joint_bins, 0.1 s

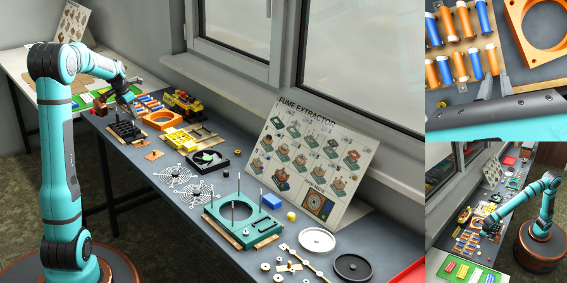R joints -65 11 107 -17 51 -122, 411 623 25, 30 9 -95, 28 -96 0, 17. Base. Camera 180 -1197 894, 27 83 -49, 95 -32 -2

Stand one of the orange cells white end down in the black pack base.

128 127 127 128 130 127 0 128 128 128
